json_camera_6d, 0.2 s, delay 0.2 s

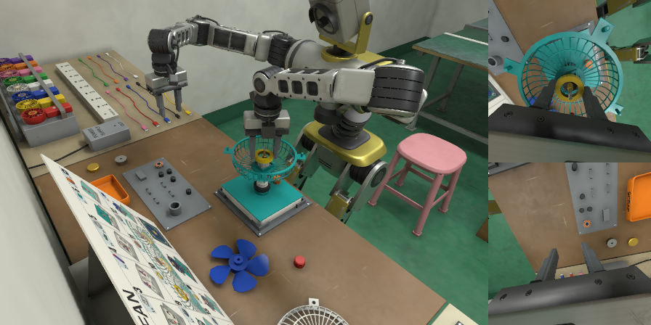R -226 -162 1046, -2 79 62, -79 37 -50, 45. L 53 -24 919, -2 79 61, 100 -4 9, 51. Base. Camera 718, 2 -79 -62
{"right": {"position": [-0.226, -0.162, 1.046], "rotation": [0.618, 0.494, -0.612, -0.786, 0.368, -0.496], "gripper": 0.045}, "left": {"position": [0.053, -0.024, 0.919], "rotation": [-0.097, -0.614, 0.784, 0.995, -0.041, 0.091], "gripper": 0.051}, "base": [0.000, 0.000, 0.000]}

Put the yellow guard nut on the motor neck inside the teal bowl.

{"right": {"position": [-0.226, -0.162, 1.046], "rotation": [0.618, 0.494, -0.612, -0.786, 0.368, -0.496], "gripper": 0.045}, "left": {"position": [0.054, -0.018, 0.924], "rotation": [-0.096, -0.613, 0.784, 0.995, -0.041, 0.090], "gripper": 0.041}, "base": [0.000, 0.000, 0.000]}
